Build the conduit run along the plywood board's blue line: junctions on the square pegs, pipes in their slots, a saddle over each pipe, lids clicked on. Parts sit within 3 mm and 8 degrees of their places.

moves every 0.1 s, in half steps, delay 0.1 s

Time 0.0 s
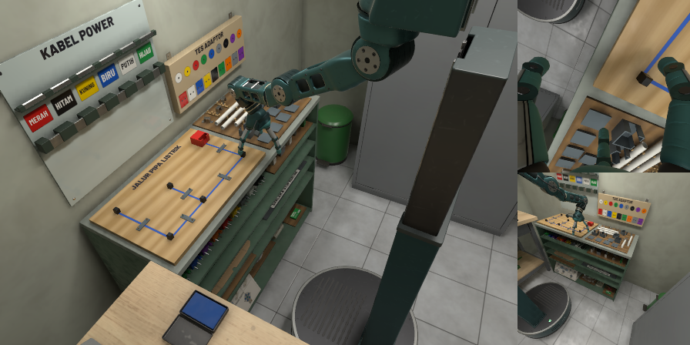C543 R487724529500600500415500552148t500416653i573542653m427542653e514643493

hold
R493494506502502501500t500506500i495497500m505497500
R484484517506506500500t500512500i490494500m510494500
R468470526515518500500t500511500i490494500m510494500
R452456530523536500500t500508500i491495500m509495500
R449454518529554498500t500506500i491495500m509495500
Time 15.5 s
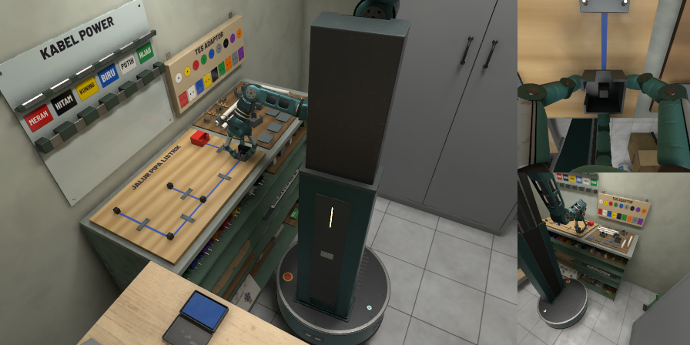C543 R469730528499600502586500552061t500460652i535520653m469518652e546674511

Rt500498500i501501500m498501500
R500500500t500498500i502501500m498501500
R500490500t500494500i504503500m493504500
R500472500t500496500
R501446502496498501500m495503501
R502416506487494499500
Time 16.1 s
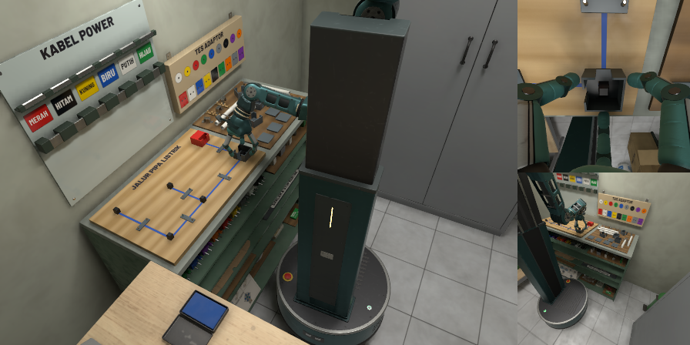C543 R469728528499600502586499552072t500455652i539522652m463521652e546674511

R502394514481490499500
R501380527478488502500
R502378543476488505500
R508384564481492505500
R513398586487496506500
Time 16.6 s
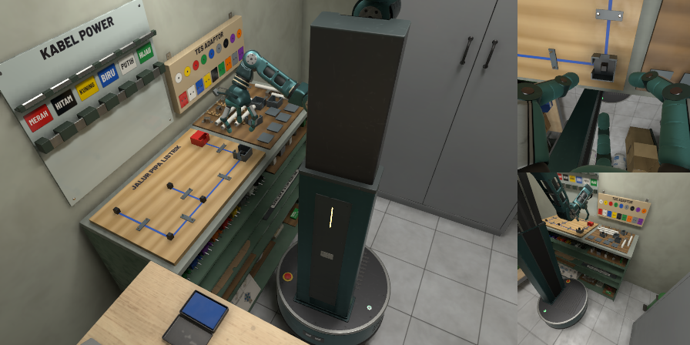C543 R470700533497599486581510558075t500454652i540523652m461523653e538670520

R520414600494502508500
R529430610498508507500
R537444616499512504500
R542456619501514504500
R546466620503514503500
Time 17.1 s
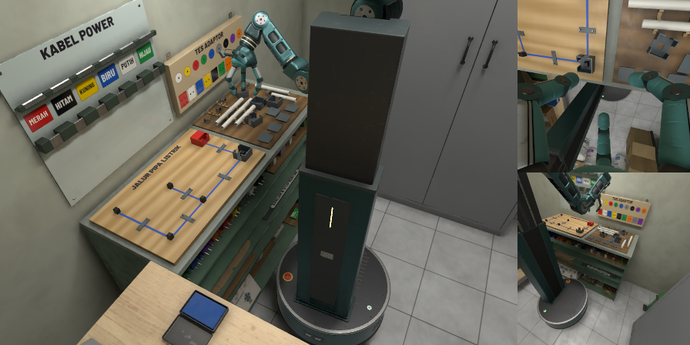C543 R476679559491598480582519554075t500454652i540523652m461523653e534660540

R552476620503516503500
R556482619505516503500
R559488621504512501500
R560490620506508500500
R559492616508504500500
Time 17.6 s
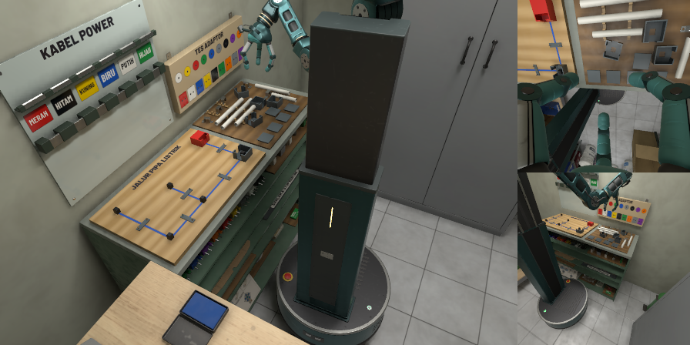C543 R489672592486598484588520544075t500454652i540523652m461523653e541650557

R553496608512496499500
R542496592512490497500
R531496568510488497500
R521496544507490496500
hold
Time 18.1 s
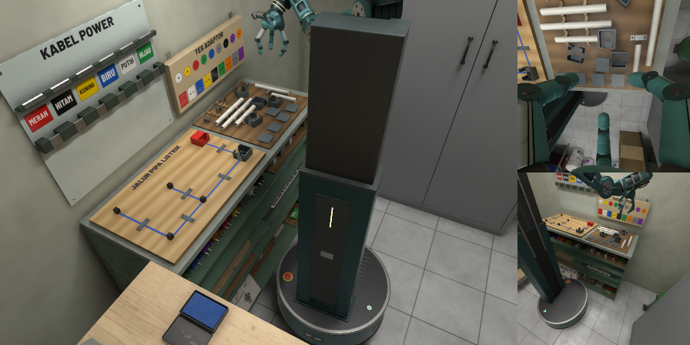C543 R502671618487599491586516549075t500454652i540523652m461523653e546633572

R501500504
hold
hold
hold
R500508500e502512499
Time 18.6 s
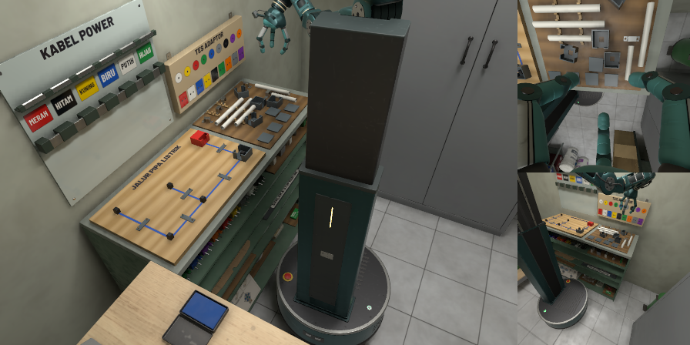C543 R503671621488599492585514551075t500454652i540523652m461523653e546630573

R500520500e502522499
R500530500e502532499
R500538500e502540499
R500548500e501548498
R500556500e501552498
